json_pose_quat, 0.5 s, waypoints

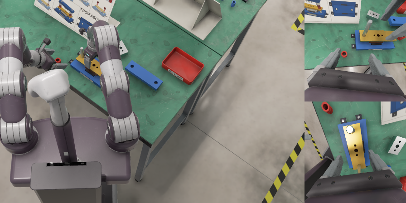R 520 -76 118, 5 6 -100, 77 -64 0, 79. L 521 89 113, 43 -53 -73, -78 -63 0, 87. Base. Camera -513 -107 1802, 43 -12 -89, -6 -99 11
{"right": {"position": [0.520, -0.076, 0.118], "rotation": [0.016, -0.904, -0.426, -0.034], "gripper": 0.079}, "left": {"position": [0.521, 0.089, 0.113], "rotation": [0.157, 0.838, -0.403, 0.331], "gripper": 0.087}, "base": [0.000, 0.000, 0.000]}

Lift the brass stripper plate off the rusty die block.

{"right": {"rotation": [0.016, -0.904, -0.425, -0.033], "gripper": 0.080}, "left": {"position": [0.520, 0.089, 0.113], "rotation": [0.157, 0.838, -0.405, 0.330]}}
